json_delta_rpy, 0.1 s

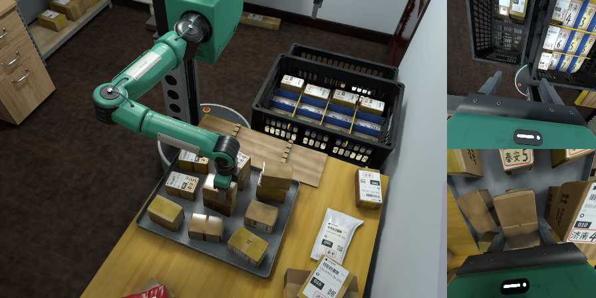R 390 -633 882, 0 1 -100, -7 100 1, 64. L 450 271 1047, 0 0 -100, -1 -100 0, 85. Base. Camera 628 -1222 1916, -24 57 -79, 92 38 0

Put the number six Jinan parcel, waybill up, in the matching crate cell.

{"right": {"rotation": {"roll": 0.0, "pitch": 0.2, "yaw": 0.0}, "grip": 0.54}}
